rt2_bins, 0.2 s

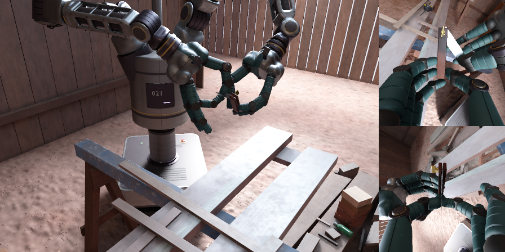R 753 219 992, 10 73 -68, 40 -65 -64, 0, tips 0 -14 206, 37 125 232, 0 8 209, -37 124 232. L 747 269 960, 49 -61 -62, -54 -77 32, 17, tips 0 21 230, 37 -23 234, 0 -25 235, -37 0 229. Camera 1734 4 1393, -89 9 -45, 10 100 0

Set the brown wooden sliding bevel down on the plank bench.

0 128 121 135 124 135 135 255 128 128 128 128 128 128 128 128 128 128 128 128 128 128 128 128 128 128 252 128 128 128 128 128 128 128 128 128 128 128 128
